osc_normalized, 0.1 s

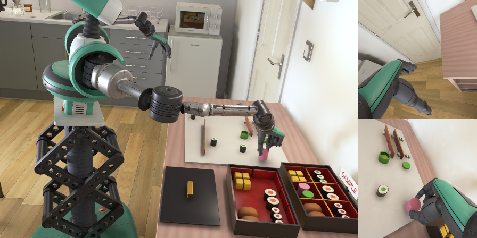R 631 -426 56, 0 0 -100, 90 43 0, 18, tips 15 23 125, 15 68 126, 7 44 69, -10 40 61, -21 40 56. L 423 338 211, 0 0 -100, -98 -18 0, 96, tips 15 12 123, 21 -106 124, 4 -106 125, -13 -107 122, -28 -104 102. Base. Camera -73 -1354 689, 32 85 -43, 95 -32 7

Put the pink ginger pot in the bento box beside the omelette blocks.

[-0.004, -0.005, 0.009, 0.000, 0.000, 0.000, 0.92, 0.000, 0.000, 0.000, 0.000, 0.000, 0.000, 0.000, 0.000, 0.000, 0.000, 0.000, 0.000, 0.000, 0.000, 0.000, 0.000, 0.000, 0.000, 0.000, 0.000, 0.000, -1.00, 0.000, 0.000, 0.000, 0.000, 0.000, 0.000, 0.000, 0.000, 0.000, 0.000, 0.000, 0.000, 0.000, 0.000, 0.000, 0.000, 0.000, 0.000]
